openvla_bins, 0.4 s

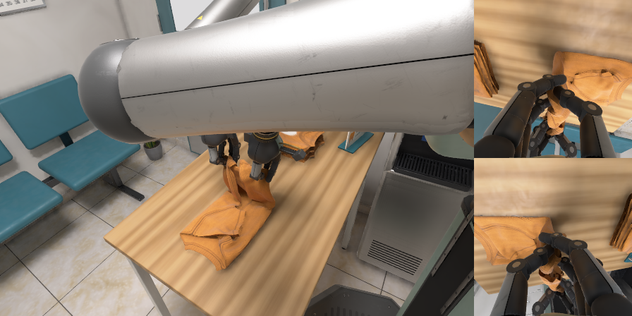R -29 6 773, 22 72 66, 53 -66 54, 5, tips 0 -6 143, 23 -12 141, 0 17 147, -23 1 146. L 68 38 725, 3 63 77, -53 67 -52, 4, tips 0 9 143, 23 11 141, 0 -13 148, -23 -2 146. Base. Camera 618, -8 -79 -61

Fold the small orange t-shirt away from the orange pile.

131 125 133 128 131 130 0 128 128 128 128 128 128 128 128 128 128 128 128 130 126 131 128 130 130 0 128 128 128 128 128 128 128 128 128 128 128 128 128 128 132
